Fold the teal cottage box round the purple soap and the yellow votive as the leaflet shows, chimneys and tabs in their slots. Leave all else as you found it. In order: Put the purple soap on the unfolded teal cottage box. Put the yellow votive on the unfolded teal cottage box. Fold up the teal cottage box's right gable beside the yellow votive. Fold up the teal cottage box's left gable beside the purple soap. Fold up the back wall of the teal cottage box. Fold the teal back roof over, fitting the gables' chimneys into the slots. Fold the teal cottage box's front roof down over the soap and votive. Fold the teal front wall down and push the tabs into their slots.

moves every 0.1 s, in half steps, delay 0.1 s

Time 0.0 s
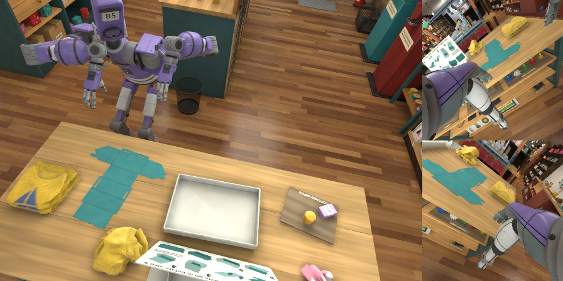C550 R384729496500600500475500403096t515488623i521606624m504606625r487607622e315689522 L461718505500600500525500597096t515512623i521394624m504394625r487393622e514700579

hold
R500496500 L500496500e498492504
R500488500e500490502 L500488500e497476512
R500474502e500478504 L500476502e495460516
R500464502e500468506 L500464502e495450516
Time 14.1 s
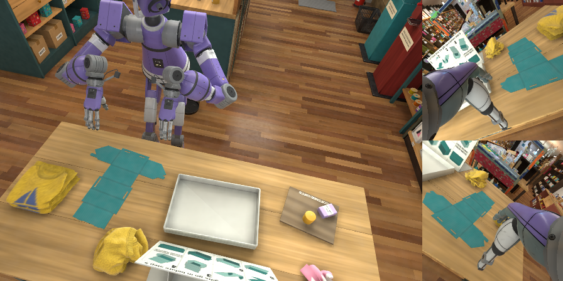C550 R403715450500600500489500401096t515488623i521606624m504606625r487607622e351708510 L473715442500600500511500599096t515512623i521394624m504394625r487393622e533707489

B517539512
B516539513
R500500500 B517541514
B517541513
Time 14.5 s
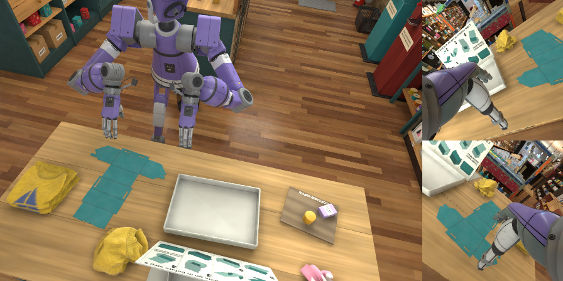C550 R423715439500600500493500400096t515488623i521606624m504606625r487607622e369708498 L493715434500600500507500600096t515512623i521394624m504394625r487393622e552707483

B517541513
B517541513
B517542514
B517542514
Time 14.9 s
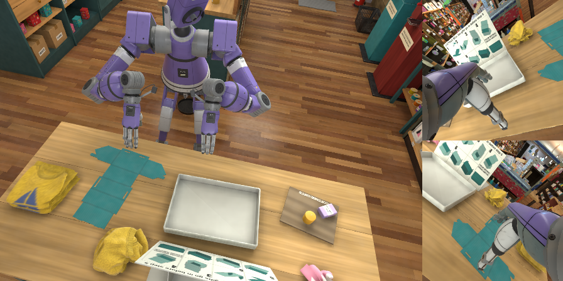C550 R445715429500600500497500400096t515488623i521606624m504606625r487607622e388708486 L515715427500600500503500600096t515512623i521394624m504394625r487393622e571707478

B517542514
B518542513
B518543514
B517542514
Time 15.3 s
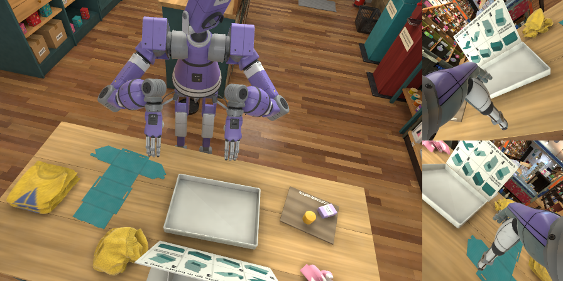C550 R468715420500600500501500400096t515488623i521606624m504606625r487607622e409708474 L538715420500600500499500600096t515512623i521394624m504394625r487393622e592707474

B517542514
B517542513
B517541513
B517540513
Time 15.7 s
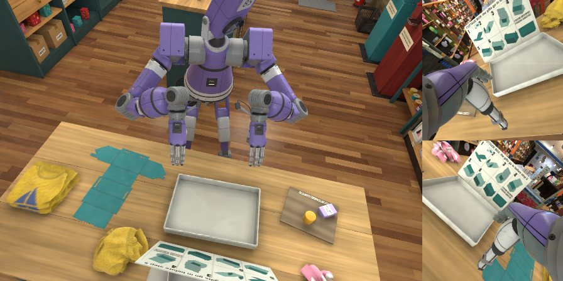C550 R491715411500600500505500400096t515488623i521606624m504606625r487607622e429708463 L561715415500600500495500600096t515512623i521394624m504394625r487393622e613707470

B517541514
B517540513
B517540513
B516538513
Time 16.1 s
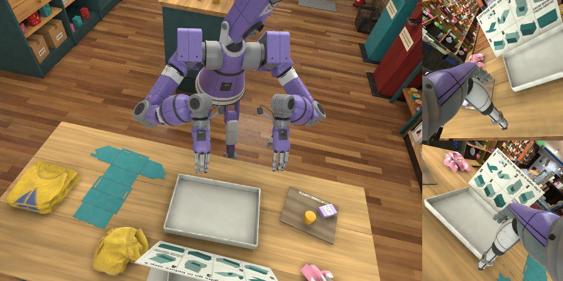C550 R513715404500600500509500400096t515488623i521606624m504606625r487607622e450708453 L583715410500600500491500600096t515512623i521394624m504394625r487393622e633707468

B515538513
B515537512
B515537511
B515537512
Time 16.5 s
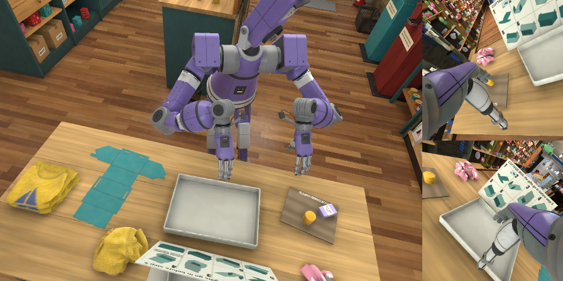C550 R532715399500600500512500401096t515488623i521606624m504606625r487607622e469708445 L601715407500600500488500599096t515512623i521394624m504394625r487393622e652707466

B514534511
B514534511
B514533511
B513532511
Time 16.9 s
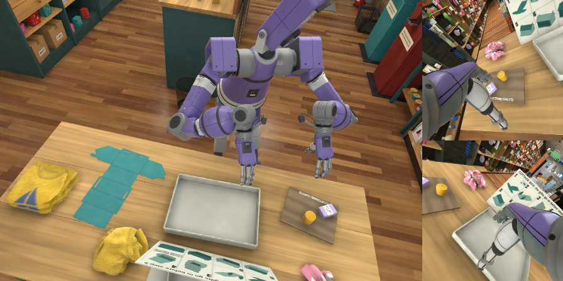C550 R554715393500600500516500401096t515488623i521606624m504606625r487607622e488708438 L623715404500600500484500599096t515512623i521394624m504394625r487393622e669707465

B513530510
B512529509
B512528509
B511526509
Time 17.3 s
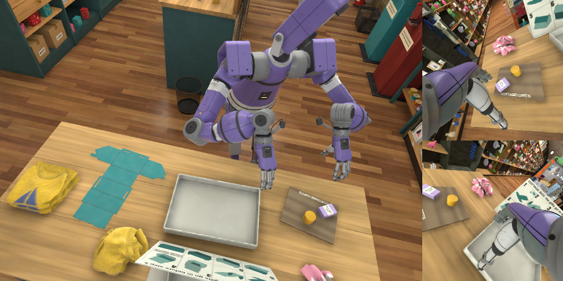C550 R571715390500600500519500402096t515488623i521606624m504606625r487607622e504708432 L640715403500600500481500598096t515512623i521394624m504394625r487393622e684707465

B510525508
B510524508
B509522507
B509521507
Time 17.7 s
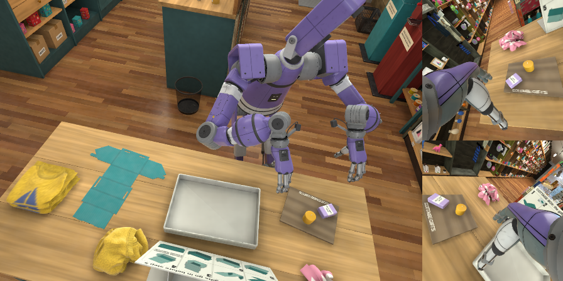C550 R585715387500600500521500402096t515488623i521606624m504606625r487607622e518708428 L654715402500600500479500598096t515512623i521394624m504394625r487393622e697707465

B508519506
B507517506
B507516505
B506515505
